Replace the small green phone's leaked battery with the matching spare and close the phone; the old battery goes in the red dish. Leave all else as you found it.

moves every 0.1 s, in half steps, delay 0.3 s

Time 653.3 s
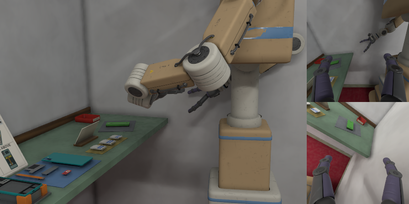C512 R539592656418550529508459591126t500426646i500574647e643528628 L502558555526507596596512473126t500575646i500426647e528532459

R502502501 L502502501
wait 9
B502501497
B508505487
B516510475
B524515463
B531518452
B537521442
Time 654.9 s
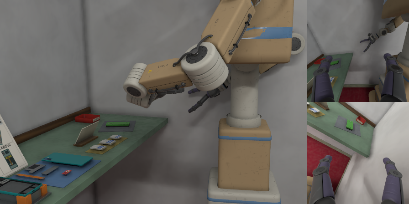C512 R539592656419550531509459591126t500426646i500574647e643528626 L502558556528507596595512472126t500575646i500426647e525532460

B544524433
B546526430
B549527426
B550527424
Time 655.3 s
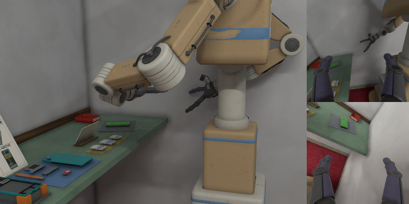C512 R538592656424550542522459589126t500426646i500574647e636528612 L486558563541507591590512458126t500575646i500426647e495532464

B551527423
B546526429
B544525432
B539522440
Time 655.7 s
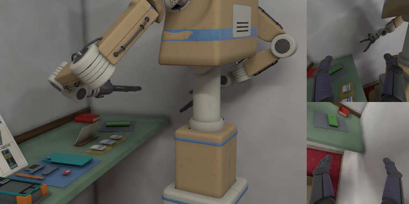C512 R535592657435550558541459581126t500426646i500574647e621528592 L464558577560507579579512439126t500575646i500426647e451532479

B534519449
B526515460
B518510472
B510506484
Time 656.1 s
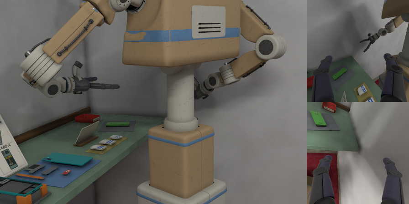C512 R532592658447550568555459573126t500426646i500574647e603528577 L448558593574507567566512426126t500575646i500426647e414532501

hold
hold
hold
hold
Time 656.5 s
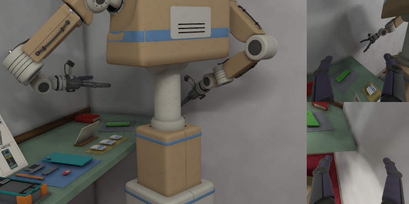C512 R531592660455550574563459566126t500426646i500574647e595528572 L440559604581507558557512419126t500575646i500426647e400532513

hold
hold
hold
hold
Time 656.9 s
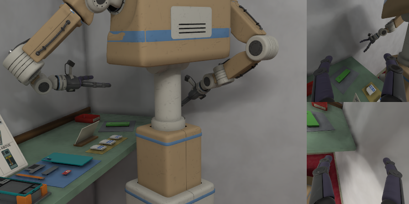C512 R531592659455550574563459566126t500426646i500574647e595528572 L440558604581507559558512419126t500575646i500426647e399532513

R476508502496494502500t500510500i500490500 L502514517494494501500t500489500i500511500
R448516505492488504500t500512500i500488500 L502530534489486501500t500488500i500512500
R425522508489482504500t500511500i500489500 L502540550485480503500t500489500i500511500
R414524507486478505500t500508499i500490499 L500548558482476504500t500493500i500511500
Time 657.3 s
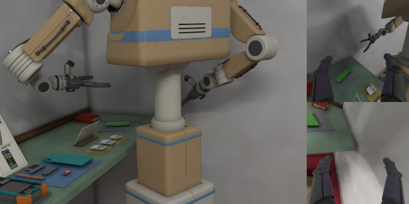C512 R531592659454550574563459567126t500426646i500573647e595528572 L440559604580507559558511419126t500574646i500426647e399532513

R407522506485476503500t500506500i500489500 L501552564481474505500t500494500i500511500
R406522503485476503500t500505500i500489500 L501552564479472507500t500495500i500511500
R409520500485476503500t500506500i500488500 L501552564478472506500t500494500i500511500
R410520499485476503500t500507500i500489496 L502552562478470506500t500493500i500511500
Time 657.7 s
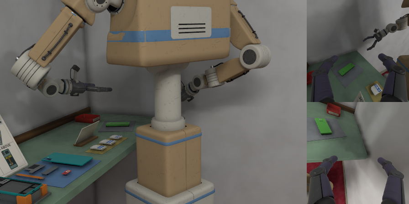C512 R513597661443554562554467578100t500441646i500557647e591537579 L440568616571516569569503428100t500559647i500443647e404536516

R416518498485476503500t500508500i500489491 L504548561478472506500t500492500i500511500
R416516498484476501500t500508500i500492491 L502550560478472506500t500492500i500511500
R421516497486478499500t500508496i500496493 L502548557478472506500t500492500i500512500
R421516497486478499500t500508493i500497494 L503548555476472504500t500492500i500512500
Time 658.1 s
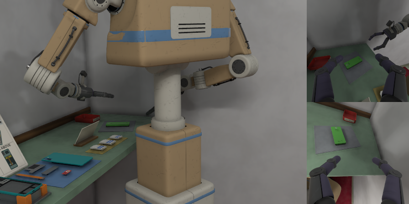C512 R492601660433559545539478589077t500449646i500542645e584546592 L439579630555530578583496444078t500551647i500456647e410542523

R428514495487480497500t500507491 L504544551476474504500t500493500i500512500
R430512496488480496500t500505493 L505544549476474504500t500489500i500511500
R435512495488480496500t500503495 L503542545476474504500t500488500i500506500
R441512498486480495500t500502497 L501542541476474504500t500488499i500504499
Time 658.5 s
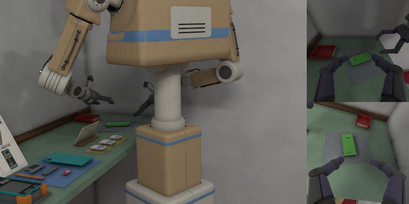C512 R475604659427563527524487596059t500460641i500535635e574553606 L439590643538545581592490462055t500541647i500470647e417546531

R447514497486482495500t500503499i500497499 L502544537475474506500t500497499i500503499
R456516499489484494500t500507501i500487496 L503542532478476506500t500490497i500518494
R470524497492486497500t500500499i500501500 L504542521484482505500t500495500i500501500
R485528496495492496500t500499498i500504501 L504540508490490503500t500497501
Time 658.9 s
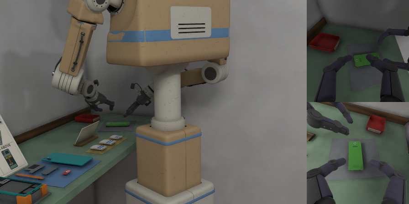C512 R460607658427568511510495599053t500464634i500534633e561555618 L438599653522560577598487482033t500527646i500478647e425547542

R497520498498498499500t500497498 L502524501t500499501
Li500496501
Lt500499500
R500500500
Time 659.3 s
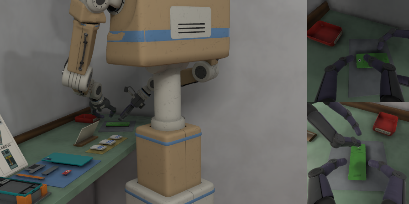C512 R455612658429570501502500600050t500466633i500533633e552554626 L439608657512568572599488494024t500523646i500482646e431547551

L501502498
hold
R500510497 L500510500
R498522499 L499528502
R497528500 L500538500
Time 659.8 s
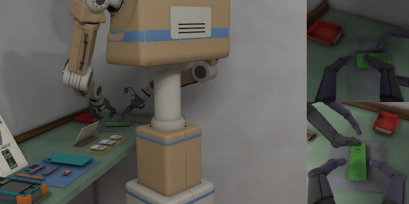C512 R455612658429570502502500600052t500465633i500534633e552554626 L438609657512568572599488495025t500521646i500480646e431547551

R500526500 L500536500
R501524498 L501532498500500500500
R501522498 L501534496
R500518500 L499538492t500501501
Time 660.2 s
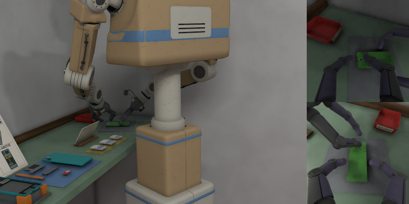C512 R454615658429570502502500600052t500465633i500534633e551554627 L438612657512568572599488494025t500521646i500479646e433546554

hold
Lt500502502
Lt500502503
L499536492
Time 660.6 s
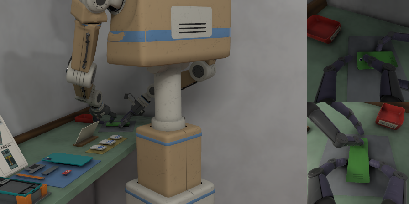C512 R454619658428570502502500600052t500465633i500534633e549553628 L439615658513566574599487494024t500520644i500479646e433545557

hold
Lt500502503
R500502500i500500501 Lt500502503
R500490500500500500500t500500501
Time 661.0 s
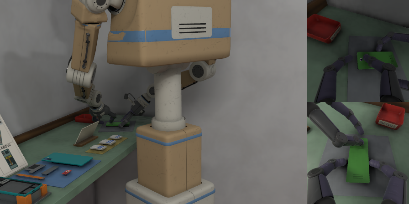C512 R454620658428570502502500600052t500465632i500534633e549553628 L438615658514566574599486494025t500521645i500479646e433545557

R499486502 L501534493t500502503
R500492503
L501536493t500502503
hold
hold
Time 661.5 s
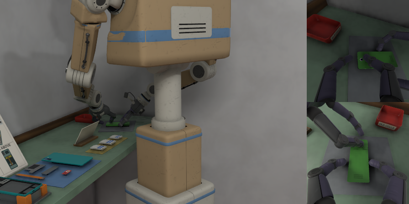C512 R454618657428570502502500600052t500465633i500534634e550553627 L438615658515566574599485494025t500521646i500479646e433545557

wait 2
R499506504
R498506506
hold
Lt500503501
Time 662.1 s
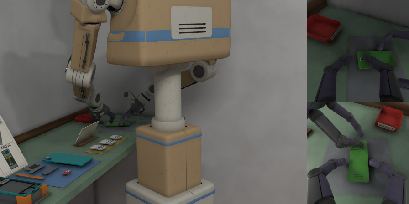C512 R454617657428570502502500600052t500465633i500534634e550553627 L438615658515565574599485493025t500521647i500479646e433545557

hold
Rt500505497i500496497 L502536494
Rt500512497i500488497 Lt500502502
hold
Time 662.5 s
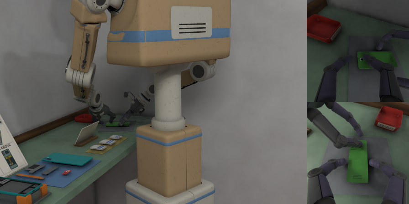C512 R454617658428570502502500600052t500465633i500534634e549553627 L438615658515565574599485493025t500522647i500479646e433545557

Ri500489499
Rt500506496i500482493
Rt500515491i500471484
Rt500520488i500466479
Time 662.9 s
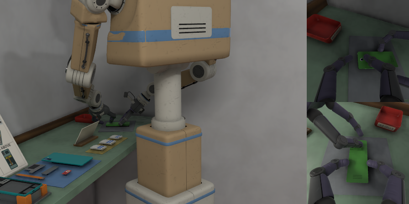C512 R454617658428570502502500600039t500472631i500528632e549553627 L438615658515566574599485494026t500522646i500479646e433545557

Rt500518490i500470483
Rt500514493i500476488
Rt500512494i500478490
Rt500513494i500477489 Lt500502503
Rt500514493i500476488
Rt500517491i500472485
Rt500519490i500469482
Rt500521488i500466479
Rt500523487i500464476
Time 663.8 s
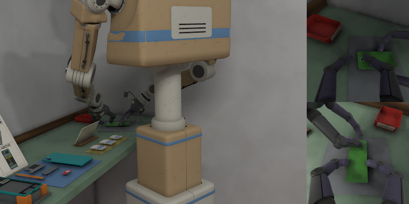C512 R454617658428570502502500600039t500471631i500527632e549553627 L438615658515566574599485493025t500521646i500479646e433545557

R500502500t500524486i500463475 Lt500503502
R501500498
R503498500
R506496499
R507492501
R510494500t500521487i500465477
R510496500t500522487
R510496503t500518489i500469482
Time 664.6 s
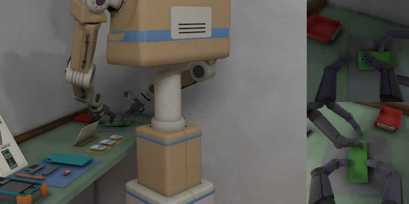C512 R454617658428570502502500600039t500472632i500527632e550553627 L438615658515566574599485493026t500522646i500479646e433545557

R512498504t500515492i500474487
R515498504t500512493i500478489
R517498501
R512500501
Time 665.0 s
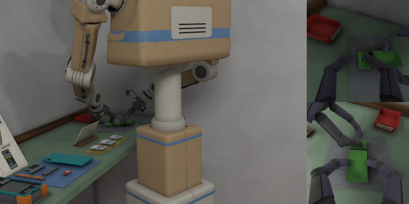C512 R457615658428570502502500600039t500471632i500527632e552554626 L438615658515566574599485494026t500522646i500479646e433545557

Lt500502501
hold
hold
R510492500
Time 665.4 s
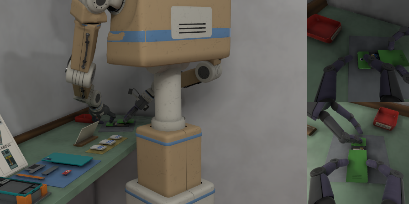C512 R460614658428570502502500600039t500471631i500527632e555554626 L438615658515566574599485494026t500522646i500479646e433545557

R526484500
R550494501
R570506501 Lt500501503
R580510498500500500500t500514494i500477488
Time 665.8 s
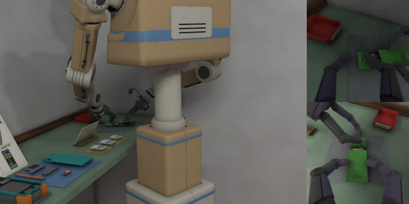C512 R460613658428570502502500600039t500471631i500527632e556554625 L438615658515566574599485494026t500522645i500479646e433545557

R577512499t500516493i500474486
R556518500498500499500t500518491i500471483
R533526500t500514493i500475487
R514534501t500512494i500478489
